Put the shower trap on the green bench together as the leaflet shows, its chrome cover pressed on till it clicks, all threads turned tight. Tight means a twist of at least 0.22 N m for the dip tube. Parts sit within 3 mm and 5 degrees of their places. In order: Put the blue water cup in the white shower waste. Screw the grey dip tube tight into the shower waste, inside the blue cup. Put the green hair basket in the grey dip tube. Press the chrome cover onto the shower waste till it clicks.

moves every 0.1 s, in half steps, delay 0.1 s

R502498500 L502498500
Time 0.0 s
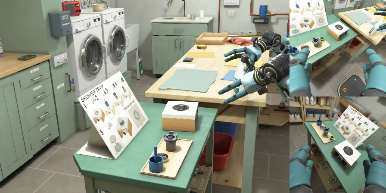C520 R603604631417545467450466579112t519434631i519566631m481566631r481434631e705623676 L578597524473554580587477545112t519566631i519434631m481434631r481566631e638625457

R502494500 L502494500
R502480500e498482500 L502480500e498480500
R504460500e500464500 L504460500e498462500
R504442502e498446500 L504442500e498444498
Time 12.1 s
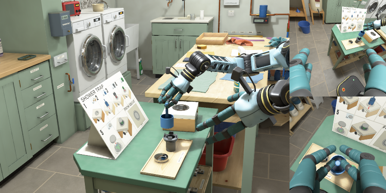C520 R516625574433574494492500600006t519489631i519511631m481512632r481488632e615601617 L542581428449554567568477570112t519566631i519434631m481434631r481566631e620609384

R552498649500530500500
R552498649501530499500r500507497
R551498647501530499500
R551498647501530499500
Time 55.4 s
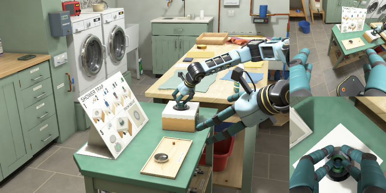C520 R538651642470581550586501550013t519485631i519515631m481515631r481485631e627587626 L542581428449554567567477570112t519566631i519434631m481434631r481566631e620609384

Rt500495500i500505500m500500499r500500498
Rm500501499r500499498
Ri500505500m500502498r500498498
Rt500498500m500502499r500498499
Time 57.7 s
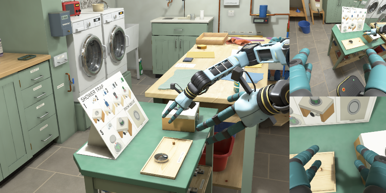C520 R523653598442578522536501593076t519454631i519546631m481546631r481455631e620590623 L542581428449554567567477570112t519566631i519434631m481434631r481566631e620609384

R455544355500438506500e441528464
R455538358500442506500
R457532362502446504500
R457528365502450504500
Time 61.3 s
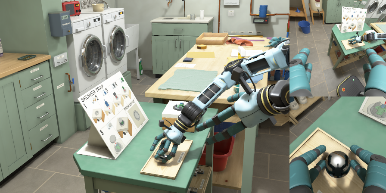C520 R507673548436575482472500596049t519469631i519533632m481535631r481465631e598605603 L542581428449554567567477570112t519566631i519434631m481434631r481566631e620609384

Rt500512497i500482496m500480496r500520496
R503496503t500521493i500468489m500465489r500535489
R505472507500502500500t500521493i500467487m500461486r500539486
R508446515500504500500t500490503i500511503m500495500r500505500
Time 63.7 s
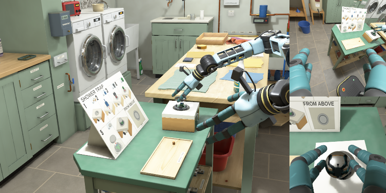C520 R536642639437575522534500594042t519471631i519529631m481534632r481466632e643578629 L542581428449554567567477570112t519566631i519434631m481434631r481566631e620609384

Rm500476494r500524494
Rm500476494
Rm500475493r500525493
Rm500474493r500526493
hold
Rm500473492r500527492
Rm500472492r500528492
R501498496
Rm500471491r500529491
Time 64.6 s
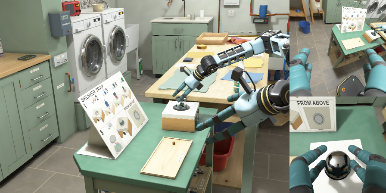C520 R536643641438575523535500594042t519471631i519529631m481534631r481466632e644578629 L542581428449554567567477570112t519566631i519434631m481434631r481566631e620609384

Rm500470491r500530491
hold
Rm500469490r500531490
Rm500468490r500532490
Rr500532489
R503504500m500467489r500533489
R503516500m500466489r500534489
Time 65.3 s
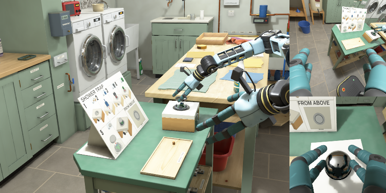C520 R536643640438575523535500594042t519471631i519529631m481534631r481467631e644578629 L542581428449554567567477570112t519566631i519434631m481434631r481566631e620609384

R503524500499500499500r500534488
R503528500m500465488r500535488
R501522501m500464488
R503514500r500536487
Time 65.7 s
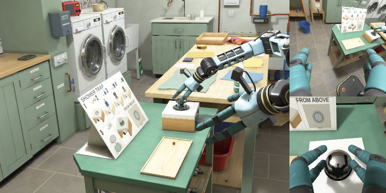C520 R536646641438575523535500594042t519471631i519529631m481534631r481467631e643579629 L542581428449554567567477570112t519566631i519434631m481434631r481566631e620609384

Rm500463487
Rr500537486
Rm500462486
Rm500461486r500538486
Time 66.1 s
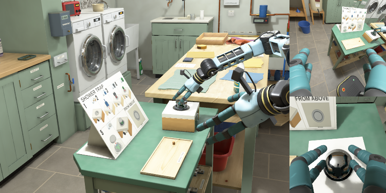C520 R537647640438575523535500594042t519471631i519529631m481534631r481467631e642579629 L542581428449554567567477570112t519566631i519434631m481434631r481566631e620609384

hold
R501508501m500460485r500539485
R501510501
R501514501m500459484
R501518501r500540485
R501520501m500458484
R501522501r500541484
R501522501
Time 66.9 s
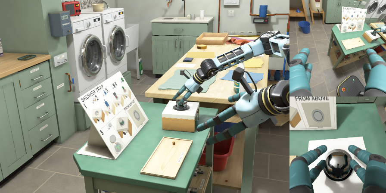C520 R537647640438575523535500594042t519471631i519529631m481534631r481467631e642579629 L542581428449554567567477570112t519566631i519434631m481434631r481566631e620609384

R501522501
Rr500542484
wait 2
R501510501
R501498501
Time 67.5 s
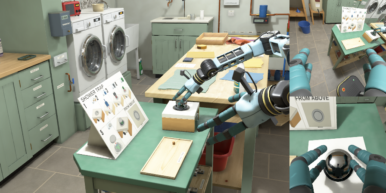C520 R536648640438575523535500594042t519471631i519529631m481534631r481467631e642579629 L542581427449554567567477570112t519566631i519434631m481434631r481566631e620609384

R501488501
R501478501
R503472500
R503470500
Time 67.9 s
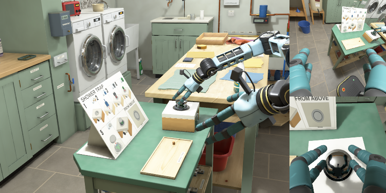C520 R536646641439575523535500594042t519471631i519529631m481534631r481467631e642579629 L541581428449555567567477570112t519566631i519434631m481434631r481566631e620609384

R504476498
R503484500
hold
hold
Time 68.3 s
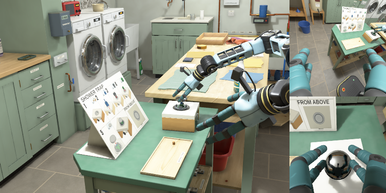C520 R536643641438575523535500594042t519471631i519529631m481533631r481467631e644578629 L542581428449554567567477570112t519566631i519434631m481434631r481566631e620609384

hold
hold
R503502497
R503510497
R503520497
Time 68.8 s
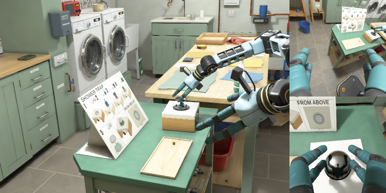C520 R536643641438575523535500594042t519471631i519529631m481533631r481467632e644578629 L542581428449555567567477570112t519566631i519434631m481434631r481566631e620609384

R504526498
R503522500
hold
hold
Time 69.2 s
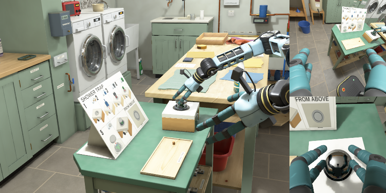C520 R536647641438575523535500594042t519471631i519529631m481533631r481467632e643579629 L542581428449554567567477570112t519566631i519434631m481434631r481566631e620609384

hold
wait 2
Rt500494500i500506500m500502500r500498500
Rt500482500i500518500m500516499r500484499
Rt500471500i500529500m500532498r500469498
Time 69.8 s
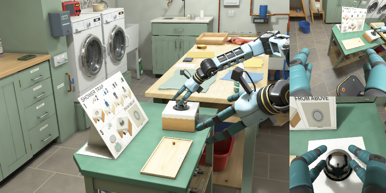C520 R537647641438575523535500594044t519470631i519530631m481534632r481466632e643579629 L542581428449554567567477570112t519566631i519434631m481434631r481566631e620609384

Rt500470500i500531500m500539496r500461496
Rm500523498r500477498
Ri500512499m500508499r500492499
Rm500498501r500502501
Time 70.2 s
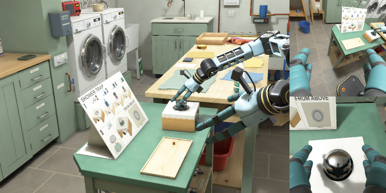C520 R537647641438575523535500594109t519437632i519561632m481569630r481431630e643579629 L542581428449554567567477570112t519566631i519434631m481434631r481566631e620609384

Rt500499500
Rm500498501r500502501
R503494500
R508478497
R517456493
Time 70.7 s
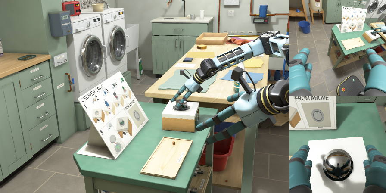C520 R537647641438575523535500594112t519434631i519566631m481566631r481434631e643579629 L542581428449554567567477570112t519566631i519434631m481434631r481566631e620609384

R529430488
R537410485
R547396483
R553392480e566472492
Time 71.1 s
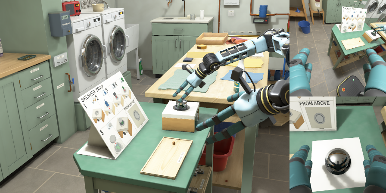C520 R540638639438575523535500594112t519434631i519566631m481566631r481434631e648576629 L542581428449554567567477570112t519566631i519434631m481434631r481566631e620609384

R557390478
R557392478
R550406480
R540424485
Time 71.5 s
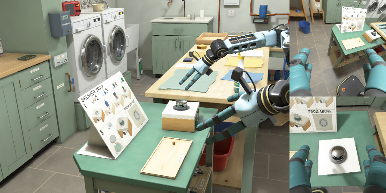C520 R548622636438575523535500594112t519434631i519566631m481566631r481434631e658571627 L542581428449554567567477570112t519566631i519434631m481434631r481566631e619609384

R525452490
R514474494
hold
hold
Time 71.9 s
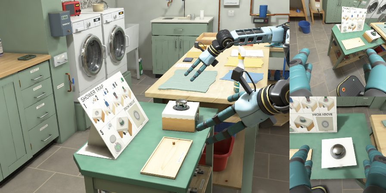C520 R553612634438575523535500594112t519434631i519566631m481566631r481434631e663569625 L542581428449554567567477570112t519566631i519434631m481434631r481566631e619609384

R503498500
hold
hold
hold
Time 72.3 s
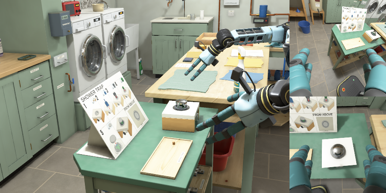C520 R553612634438575523535500594112t519434631i519566631m481566631r481434631e663569625 L542581428449554567567477570112t519566631i519434631m481434631r481566631e619609384

hold
hold
hold
hold
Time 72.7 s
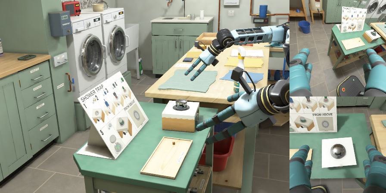C520 R553612634438575523535500594112t519434631i519566631m481566631r481434631e663569625 L542581428449554567567477570112t519566631i519434631m481434631r481566631e619609384

done
